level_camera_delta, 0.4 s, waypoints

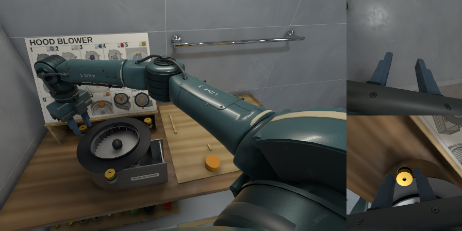R -314 378 388, -1 100 -1, 37 1 93, 35. L -179 919 -458, 34 90 -27, 2 -29 -96, 41. Base. Head -40 40. Camera 1315, 0 64 77, 100 0 0

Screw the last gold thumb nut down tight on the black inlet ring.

R500500500500545499479 L500500500500500500500 B499500500
